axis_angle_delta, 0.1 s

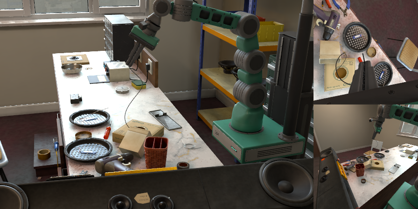R 601 -58 382, 47 -15 -87, 74 -47 48, 2. Camera 1007 1463 830, -30 -88 -37, -95 32 1

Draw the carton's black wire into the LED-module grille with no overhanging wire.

position: 0.9 0.8 4.5; rotation: -0.15 -0.98 -0.12 4.2; gripper: 0.5
